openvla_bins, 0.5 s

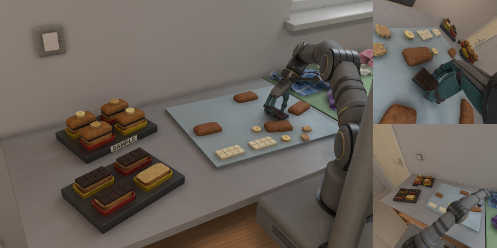R 316 -45 1382, 0 86 51, -86 25 -44, 39, tips 13 13 104, 18 64 105, 4 65 105. Base. Camera 693, 1 -86 -51

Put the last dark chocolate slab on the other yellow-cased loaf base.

85 104 77 128 154 144 75 128 128 128 128 128 128 128 128 128 128 128 128
